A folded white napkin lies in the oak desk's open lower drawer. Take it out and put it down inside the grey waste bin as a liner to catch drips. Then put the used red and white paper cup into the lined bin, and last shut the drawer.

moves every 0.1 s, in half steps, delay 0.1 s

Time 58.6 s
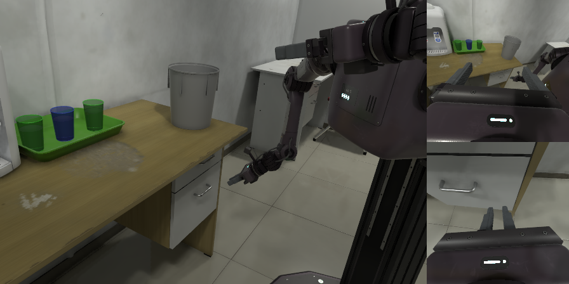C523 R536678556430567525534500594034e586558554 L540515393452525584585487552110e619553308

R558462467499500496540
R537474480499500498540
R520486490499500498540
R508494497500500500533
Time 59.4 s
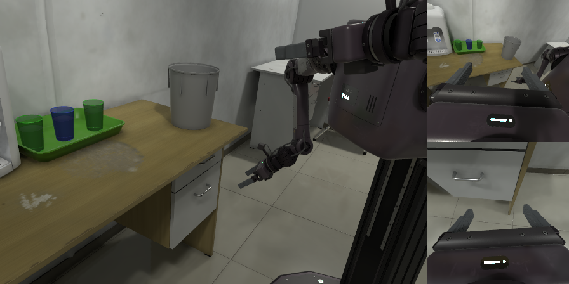C523 R545671551432569525534500594110e586553556 L540515393452525584585487552110e619553308

hold
R500500500
hold
R500500500
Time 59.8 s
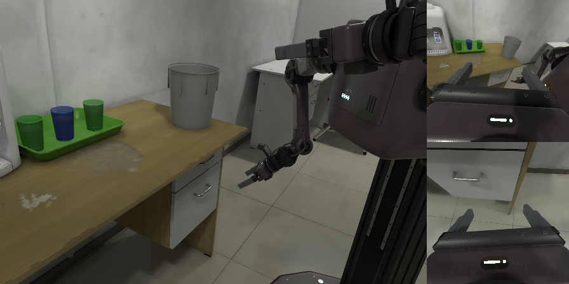C523 R545672551432569525534500594110e586553556 L540515393452525584585487552110e619553308

hold
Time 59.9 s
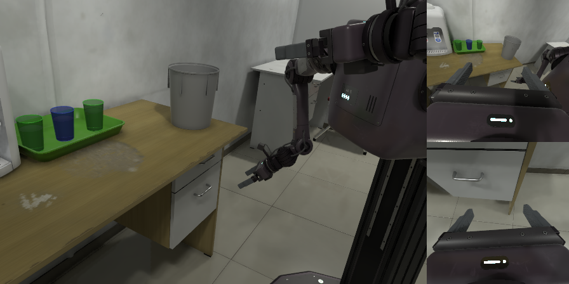C523 R545672551432569525534500594110e586553556 L540515393452525584585487552110e619553308

hold
hold
hold
hold
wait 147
done
